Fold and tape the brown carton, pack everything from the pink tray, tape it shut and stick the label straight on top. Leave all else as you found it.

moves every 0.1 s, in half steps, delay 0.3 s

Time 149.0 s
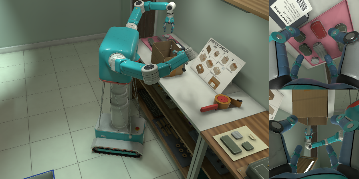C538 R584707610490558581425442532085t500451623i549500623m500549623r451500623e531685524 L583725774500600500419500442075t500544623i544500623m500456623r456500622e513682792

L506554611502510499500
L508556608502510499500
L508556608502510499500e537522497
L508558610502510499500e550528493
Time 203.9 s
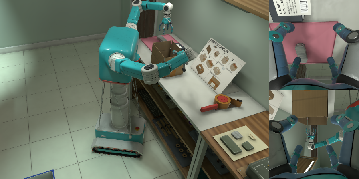C538 R584707610490558581425442532085t500451623i549500623m500549623r451500623e531685524 L576726772500600499460499408097t500555624i556500623m500445623r445500623e506680793

L499570609
L499570607
L497566601
L497552580
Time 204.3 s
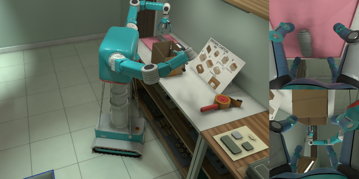C538 R584707610490558581425442532085t500451623i549500623m500549623r451500623e531685524 L576740796499600500461499408097t500555624i556500623m500445623r445500623e504681793

L498534555
L500514527501498498500
L498504509
hold
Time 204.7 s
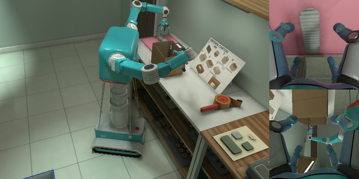C538 R584707610490558581425442532085t500451623i549500623m500549623r451500623e531685524 L576752813499600499461499408097t500555624i556500623m500445623r445500623e508684794

hold
L499512498t500504500i504500500m500496500r495500500
L499528496t500507500i506500500m500493500r493500500
L499542496500498500500m500494500
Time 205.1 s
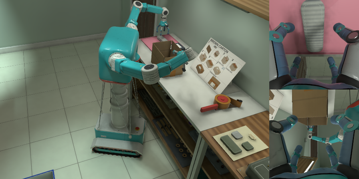C538 R584707610490558581425442532085t500451623i549500623m500549623r451500623e531685524 L576753815500600500462500408097t500555624i556500623m500445623r445500623e508684794

L499548498
L499552498
L500550500500500500500
L498540501
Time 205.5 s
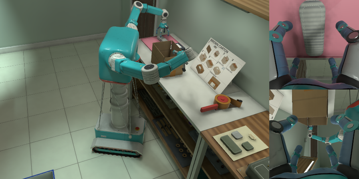C538 R584707610490558581425442532085t500451623i549500623m500549623r451500623e531685524 L576762815500600500463500407110t500562624i561500623m500438623r439500623e509686794

L498526501
L498510501
hold
L500498500
